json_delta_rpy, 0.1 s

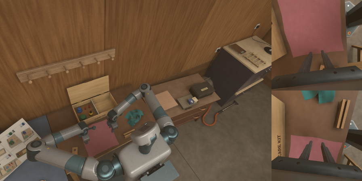R 462 -8 57, 0 0 -100, -100 2 0, 40. L 470 239 57, 0 0 -100, -100 2 0, 40. Base. Camera -151 355 1537, 47 -42 -77, -51 -85 14

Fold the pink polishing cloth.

{"right": {"position": {"x": -0.8, "y": -0.2, "z": -8.6}, "rotation": {"roll": 0.0, "pitch": 0.1, "yaw": -0.3}}, "left": {"position": {"x": -0.5, "y": 0.3, "z": -8.6}, "rotation": {"roll": 0.2, "pitch": 0.1, "yaw": -0.2}}}
